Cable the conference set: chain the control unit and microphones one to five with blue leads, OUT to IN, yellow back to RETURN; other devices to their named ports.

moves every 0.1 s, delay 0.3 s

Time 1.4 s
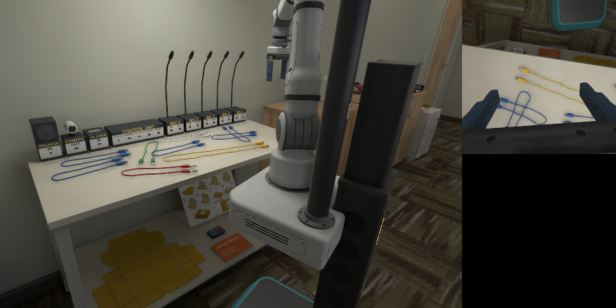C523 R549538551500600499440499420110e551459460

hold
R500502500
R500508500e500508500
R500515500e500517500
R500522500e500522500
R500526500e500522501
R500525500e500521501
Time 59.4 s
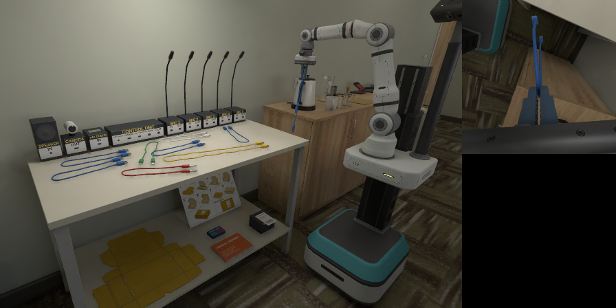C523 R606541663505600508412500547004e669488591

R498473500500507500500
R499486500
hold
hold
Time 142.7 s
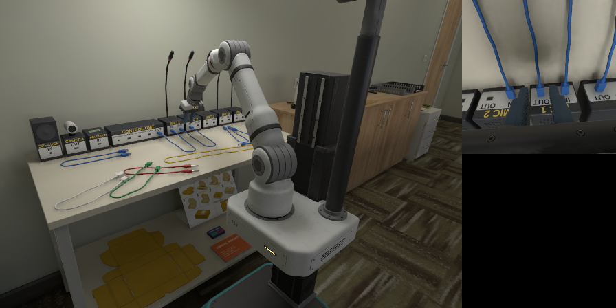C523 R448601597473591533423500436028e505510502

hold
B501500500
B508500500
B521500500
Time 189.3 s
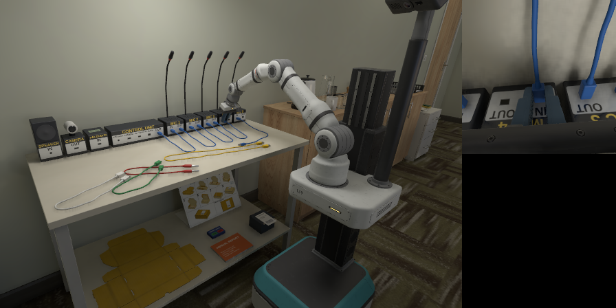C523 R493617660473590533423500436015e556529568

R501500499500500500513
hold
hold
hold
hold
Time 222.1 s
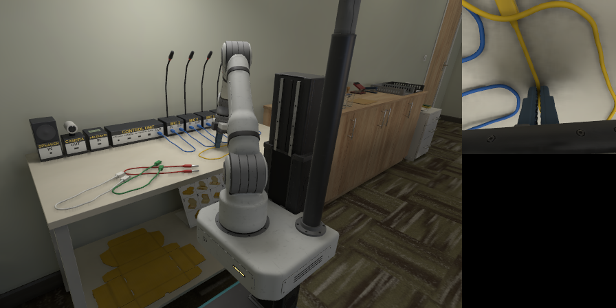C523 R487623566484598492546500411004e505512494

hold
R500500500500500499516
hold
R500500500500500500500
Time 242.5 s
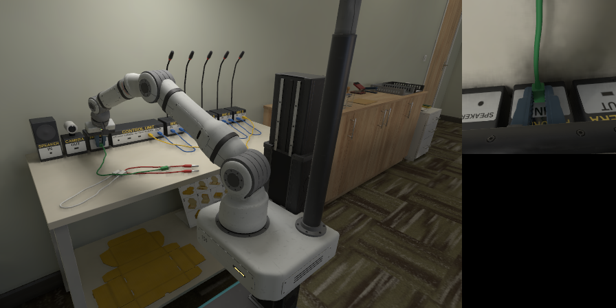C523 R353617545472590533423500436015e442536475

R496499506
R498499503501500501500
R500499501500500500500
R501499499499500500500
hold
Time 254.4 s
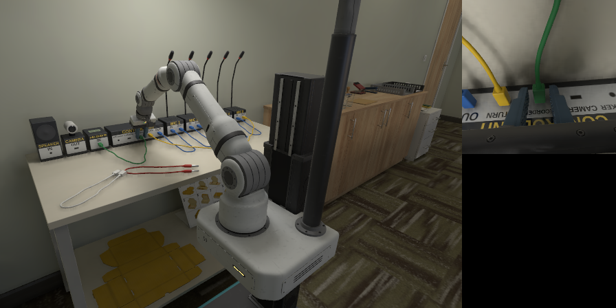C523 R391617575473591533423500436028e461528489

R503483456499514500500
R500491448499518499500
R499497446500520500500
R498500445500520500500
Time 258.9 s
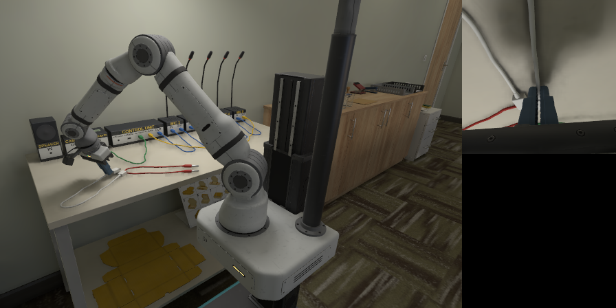C523 R385620486518591538409500542003e448511443

R495507503
hold
hold
hold
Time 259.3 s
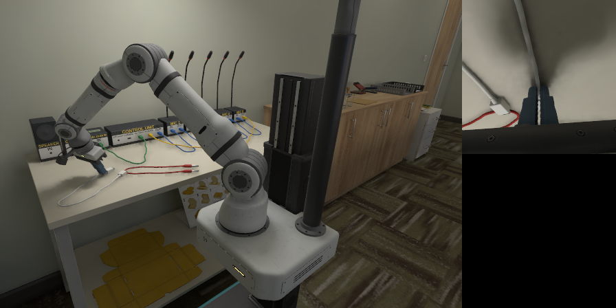C523 R381623488518591538409500542004e444516445

hold
R500500500500500500532
hold
hold
hold
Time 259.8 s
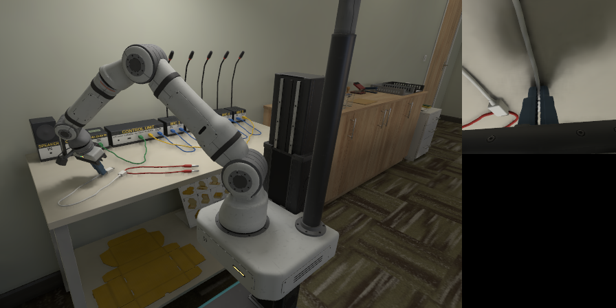C523 R381623488518591539409500542008e444516445

hold
hold
hold
hold
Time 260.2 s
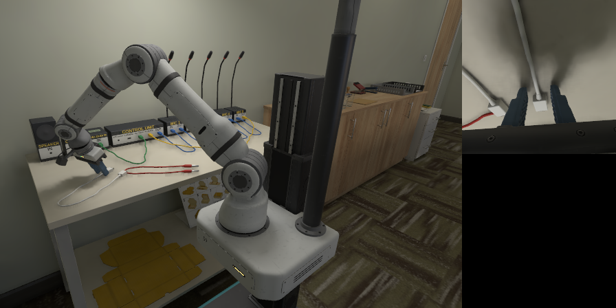C523 R381623488518591538409500542035e444516445

R500496500
R500489501
R502485504
R506485510
R507488514
R507492514
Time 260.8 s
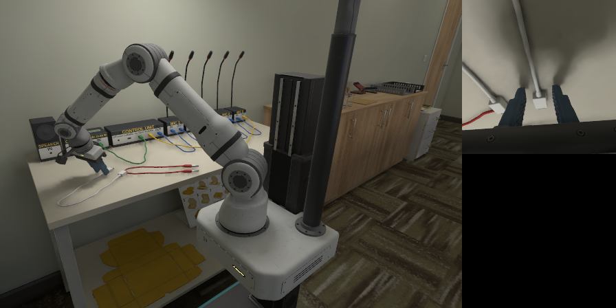C523 R381619489518591538409500542035e445514445

R505496510
hold
hold
hold
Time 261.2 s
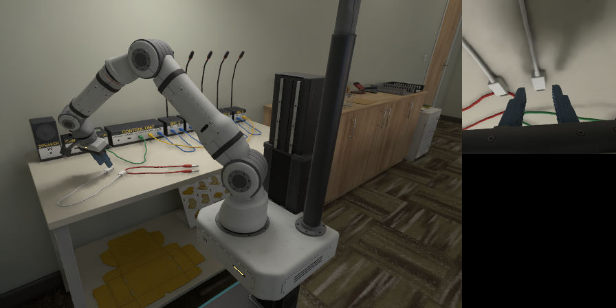C523 R383616494518591538409500542035e448512447

R500508500500496500500
R500515500500493500500
R501518499500495500500
R500516499
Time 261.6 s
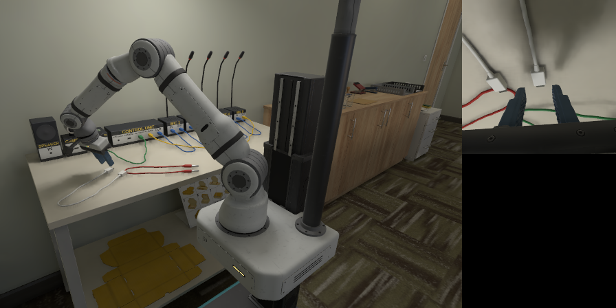C523 R384617494517591539408500540035e448512447

R500511500
hold
hold
hold
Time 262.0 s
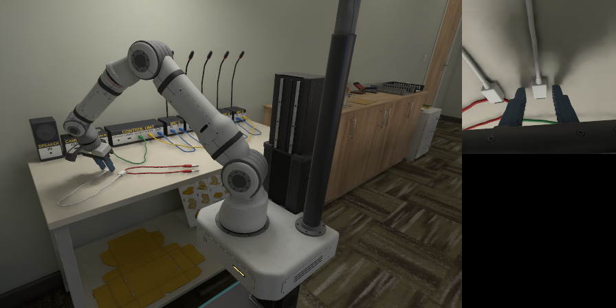C523 R384623494515591539406500535035e446514447

R500500500500500500465
hold
hold
hold
hold
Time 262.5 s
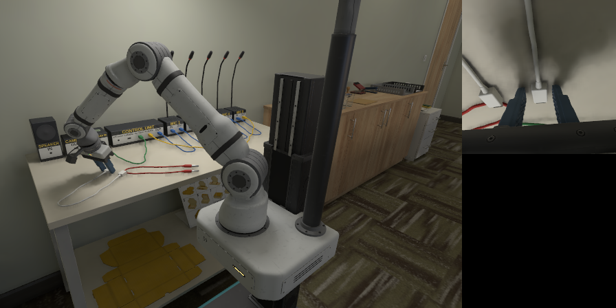C523 R384623494515591539407500536029e446514447

hold
R500497500
R500487500
R498476501500498500500
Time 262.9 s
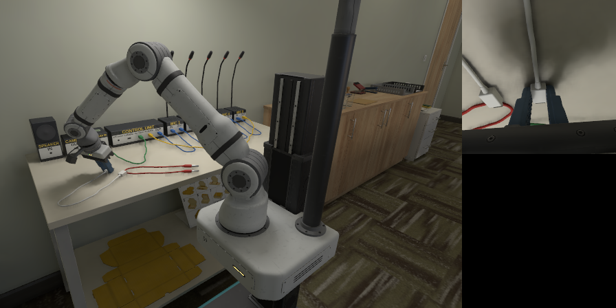C523 R384623494515591539407500536019e446514447

R488469508500490500500
R476469516500482500500
R465480523500473500500
R459493527500467500500
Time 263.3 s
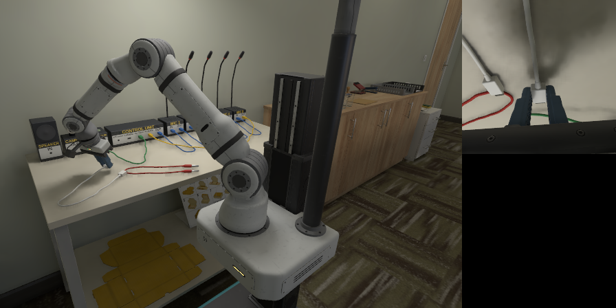C523 R380613496511591541403500526019e449511447

R455500529501465500500
R455500529501465501500
R455501529500466501500
R457503529500467501500
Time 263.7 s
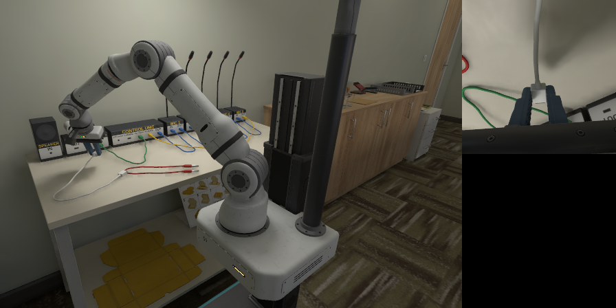C523 R365609506494591541401501485019e446515451

R462509528501474501500
R469513525501483501500
R478516520500491500500
R486515515500496500500
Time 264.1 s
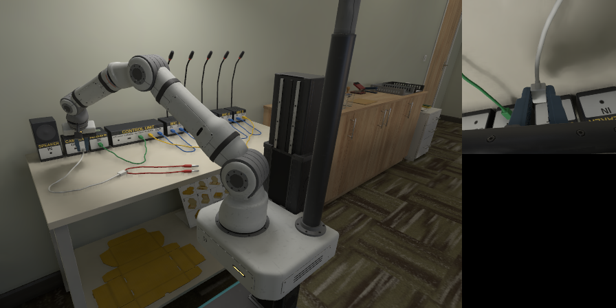C523 R345612519475591534420500441019e440526460

R494508508
R498502502
hold
hold
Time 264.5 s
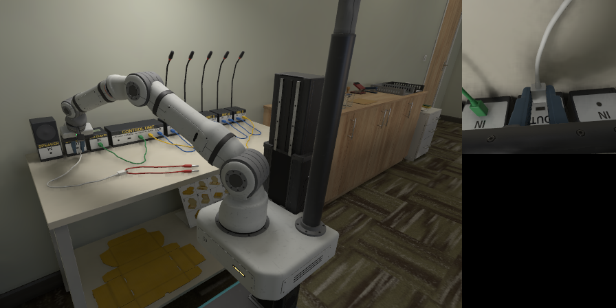C523 R339617524473591532423500436019e435537465

R497500505
R494500509
R493501510
R494500508
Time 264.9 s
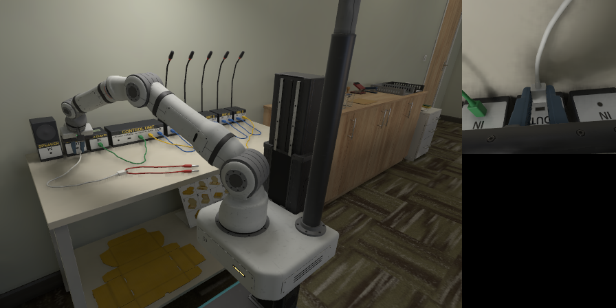C523 R339616525473591532423500436019e435538465

R495499507
R496500507
R497500505
R497500504501500501500
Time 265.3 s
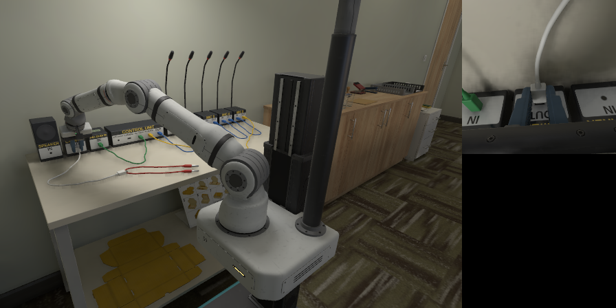C523 R336617528473591532423500436019e433543467

hold
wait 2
R495500506502500502500
R493500509503500503500
R492500510
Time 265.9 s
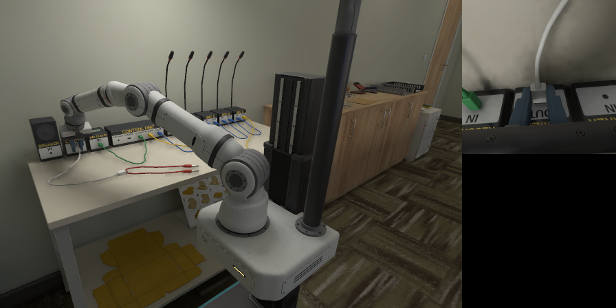C523 R336617528474591532423500436019e432545468

R491500512503500503500
hold
R493500509
hold
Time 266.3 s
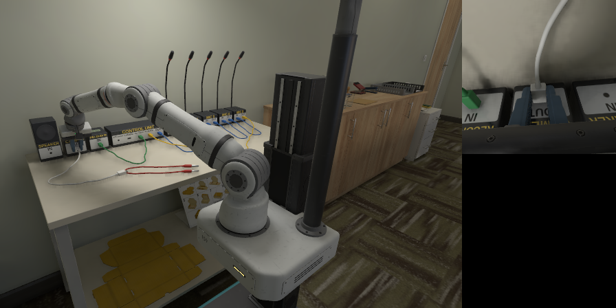C523 R335617530473591533423500436019e432546468

hold
R495500506
R497500503501500502500
R499500501500500501500
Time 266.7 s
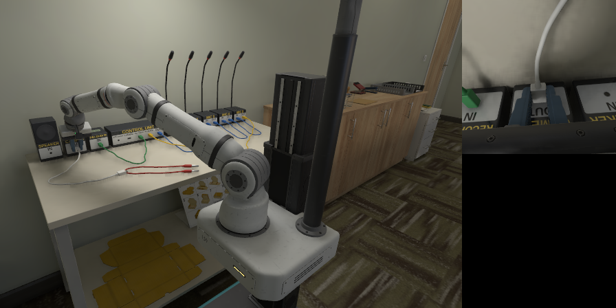C523 R335617530473591533423500436019e431547468

R501500499
R501500499500500500500
hold
hold
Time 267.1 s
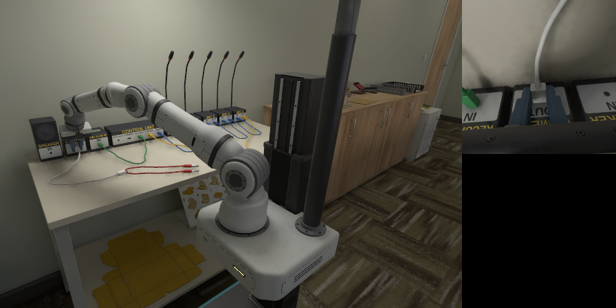C523 R335617530473590533423500436019e432545468

R501500499500500500513
hold
hold
hold
hold
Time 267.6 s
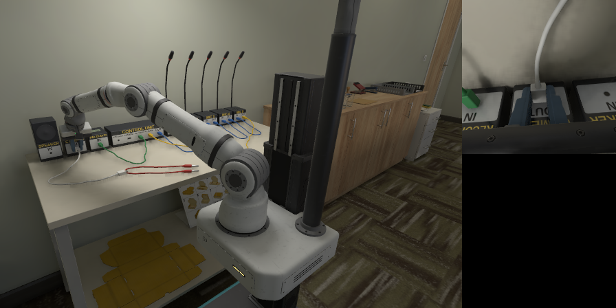C523 R335617530472590533423500436019e432545468

hold
R504490495500501500504
R510480489500503500500
R522476481499511500500
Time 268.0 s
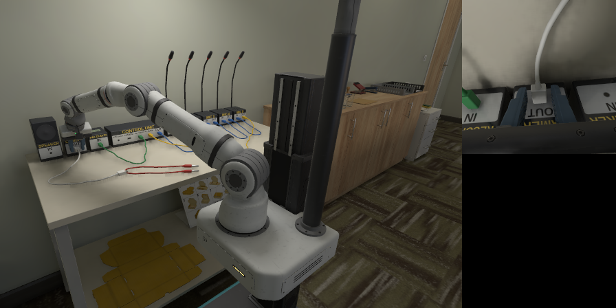C523 R335617529473590533423500436032e432545468

R533482476499520500500
R541490472500526499500
R545496471500530499500
R546500471499533500500
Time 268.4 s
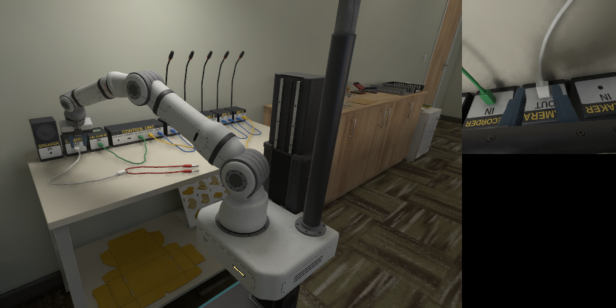C523 R346608521480590537411499453036e438530462

R547500471499534500500
R548500470500534499500
R548500470500534499500
R548500470499534499500
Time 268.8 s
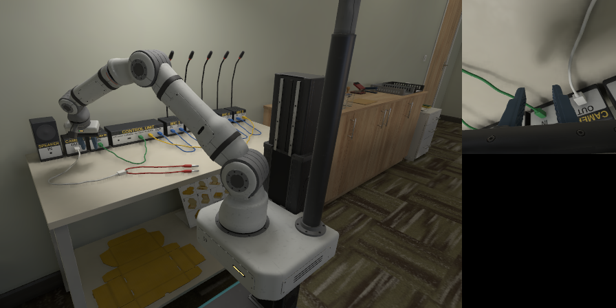C523 R364608511496591542400499493036e445517453

R547501470499533499500
R546503471499533499500
R542505473499530500500
R530510481500522500500
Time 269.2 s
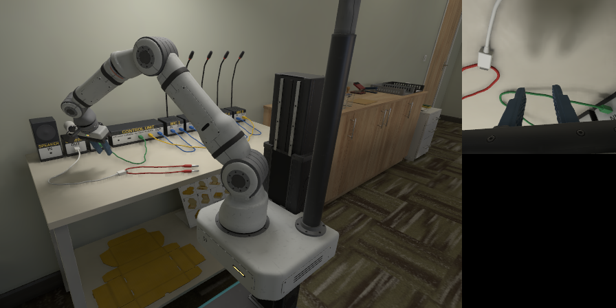C523 R387608497519591538412499547036e452509448

R516514489500512499500
R506511496499505499500
hold
hold
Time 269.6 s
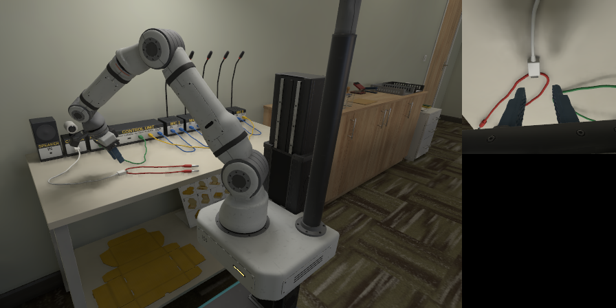C523 R398612490529590531427500569036e455506446

hold
hold
R500500500
R500505500501501499500
R499512499502501498500
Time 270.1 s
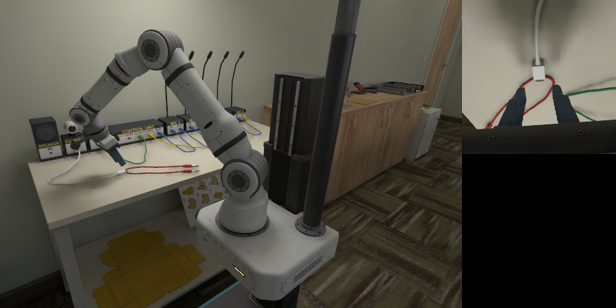C523 R398612490529591530428500569036e454507446

R499517499502501498500
R500518500
R501517500
R500514500
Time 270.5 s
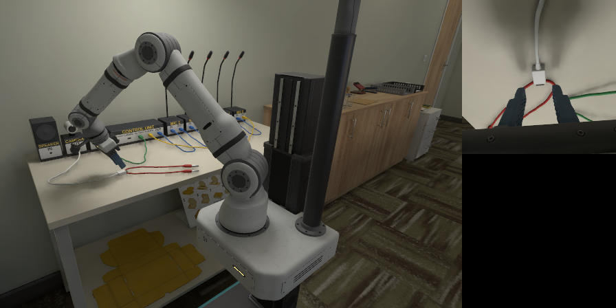C523 R398618490532589532429500570036e451509446

R500510500
R500505500
hold
hold
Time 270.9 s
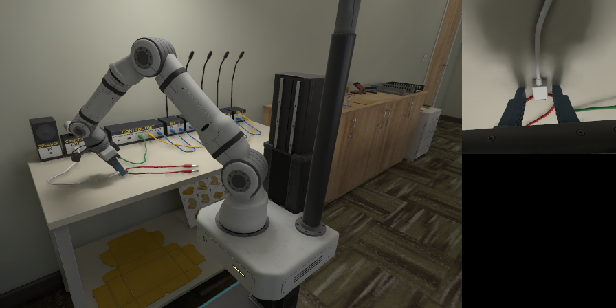C523 R398623490532589532429500570036e448512447

R500499500500500500464
hold
hold
hold
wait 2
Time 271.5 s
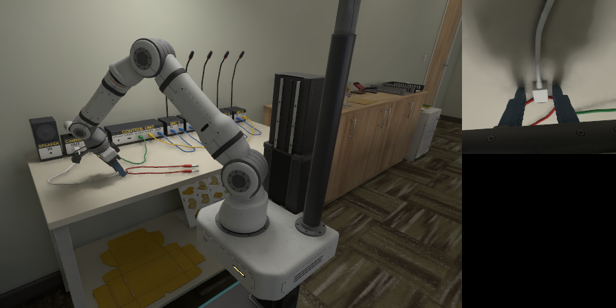C523 R398623490532589532429500570028e448512447

R500498500
R500487500
R500475503500499501500
R499469515496494504500
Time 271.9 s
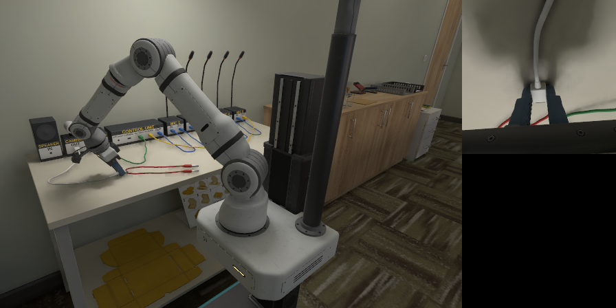C523 R398623490532589532429500570019e449512447

R497470529491487507500
R496481542488479509500
R495493548489472508500
R494499550492467505500
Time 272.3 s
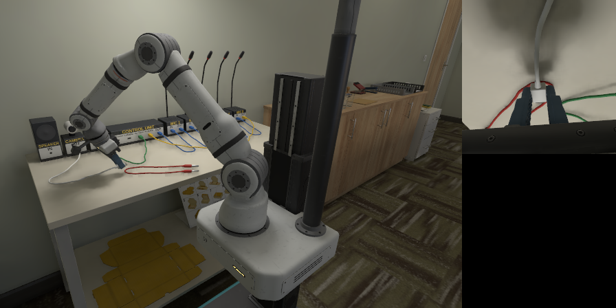C523 R398613494526592530425500566019e456506449

R495500548495465502500
R495500546497464501500
R495501545499463500500
R495500546502463500500
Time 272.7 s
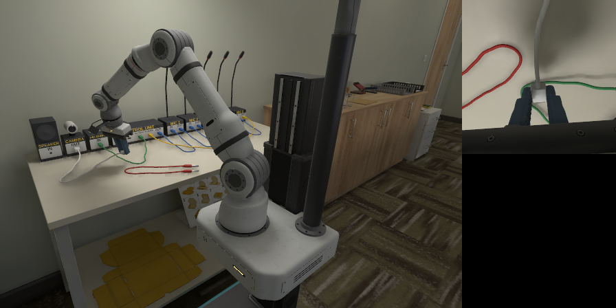C523 R395609514507597522404500529019e460507460

R495500547505464501500
R495500550509466503500
R494502552512469505500
R491507548512477506500
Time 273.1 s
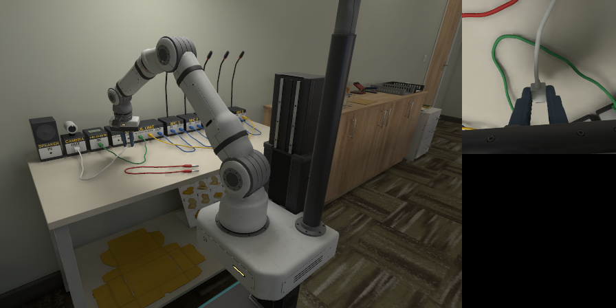C523 R392610534494598521403500475019e461512470

R488513540510485506500
R487516528506492504500
R489514518503497502500
R494509508
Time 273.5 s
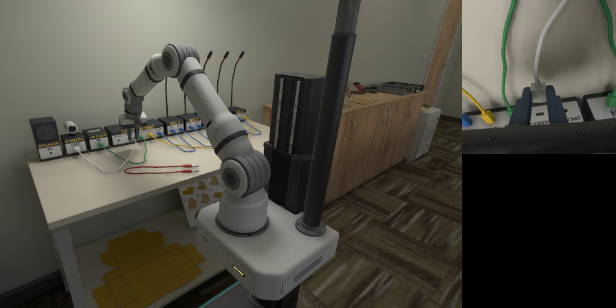C523 R388613557475592531421500438019e461518479

R498503502
hold
hold
R496499505
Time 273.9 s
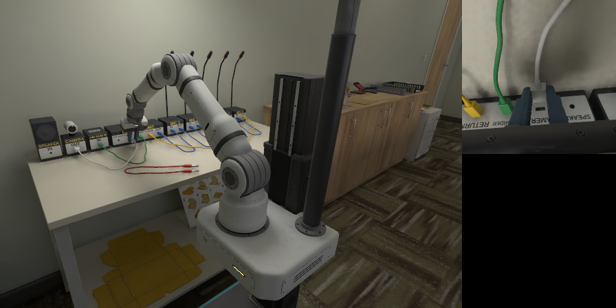C523 R385617562473591532423500436019e459523482

R494499509
R493500510
R494500508
R495499507
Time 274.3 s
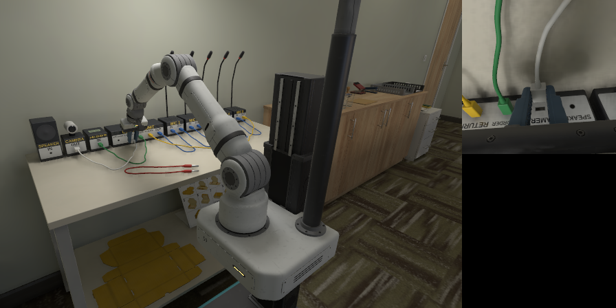C523 R384617563473591533423500436019e458525483

R495500506
R496500505
hold
hold
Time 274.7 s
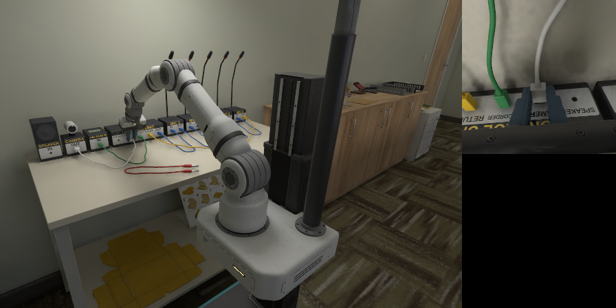C523 R381617566473591532423500436019e457528485

R495500506503500502500
R493500508
R492500510503500503500
R490500512504500503500
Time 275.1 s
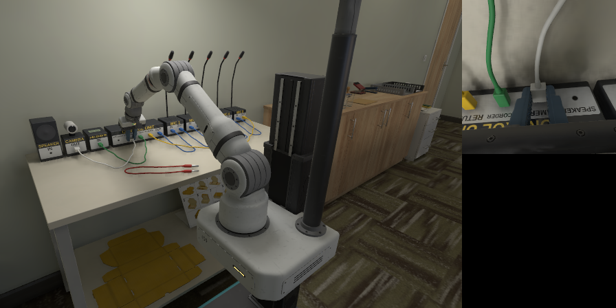C523 R381617566473591532423500436019e456529485

hold
hold
R495500506502500502500
R497500503
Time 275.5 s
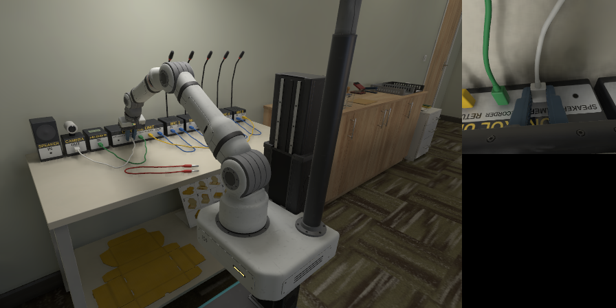C523 R380617567473590533423500436019e456530486

R499500501501500501500
R500500499500500500500
R501500498
hold
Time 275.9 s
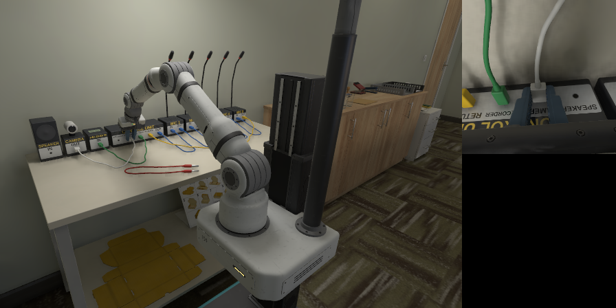C523 R380617567473590533423500436019e456529485

hold
R501500498499500500513
hold
hold
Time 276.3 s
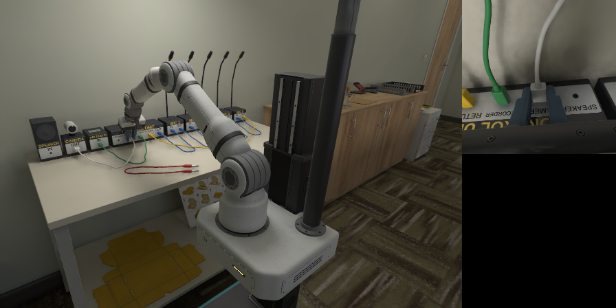C523 R380617567472590534423500436019e456529485

hold
hold
hold
hold
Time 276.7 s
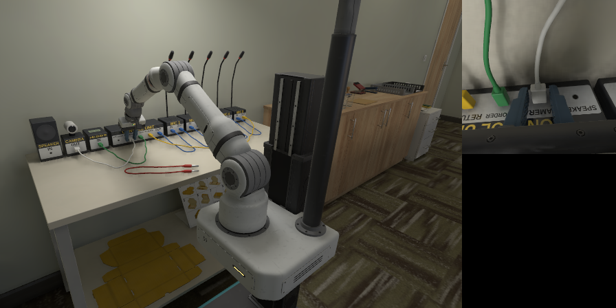C523 R381617567472590533423500436032e456529485

hold
R503491497
R507482492
R513474484
R518473477
R521476472
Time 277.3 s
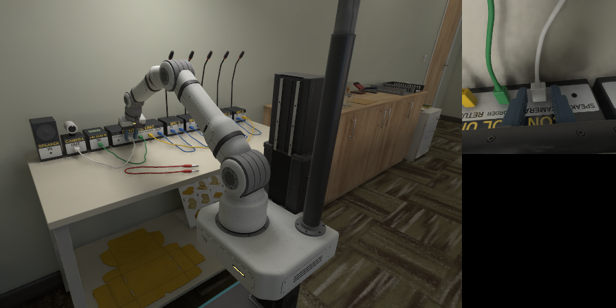C523 R382613565472590533423500436032e458525483

R522482471
R518488477
R513492485
R506496493
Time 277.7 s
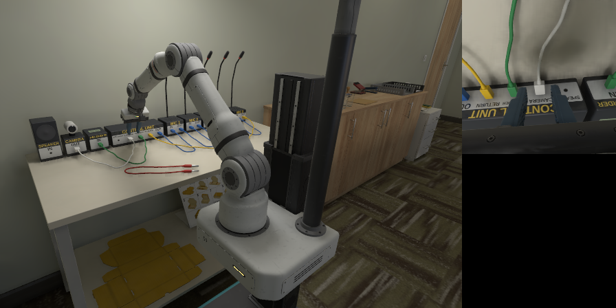C523 R391603555472590533423500436032e466512474

R502499498
hold
R500500500
hold
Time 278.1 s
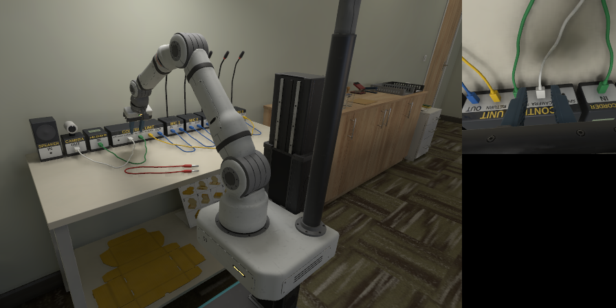C523 R394601550472590533423500436032e469508471

B506500500
B517500500
B528500500
B538500500
B545500500
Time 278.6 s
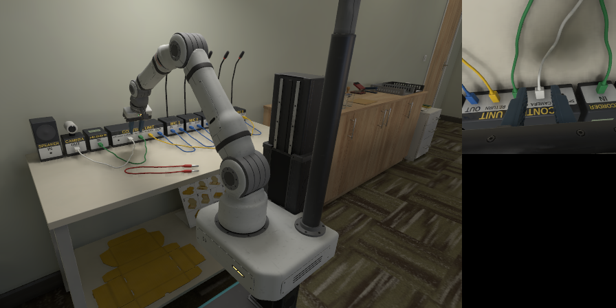C523 R392601549472590533423499436032e467508469

B548500500
B549500500
B547500500
B541500500
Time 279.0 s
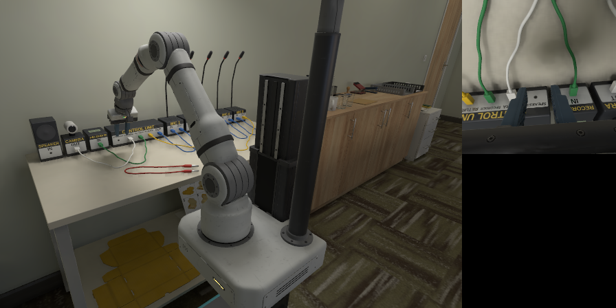C523 R378601537472590533423500436032e453508457

B532500500
B521500500
hold
hold
